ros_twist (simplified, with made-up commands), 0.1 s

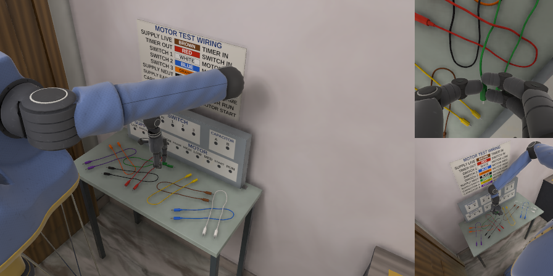R 645 -180 61, 7 -7 -100, 94 33 4, 0, tips 0 -13 159, 15 5 160, -15 14 160. Camera -417 -861 1178, 73 30 -61, 40 -91 3

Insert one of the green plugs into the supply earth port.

twist: {linear: {x: 0.037, y: 0.131, z: 0.146}, angular: {x: -0.02, y: 0.01, z: 0.87}}
gripper: {position: 0.000}
thumb: {thumb_x: 0.000, thumb_y: 0.014, thumb_z: -0.009}
index: {index_x: 0.000, index_y: 0.000, index_z: 0.000}
middle: {middle_x: 0.000, middle_y: -0.012, middle_z: -0.003}
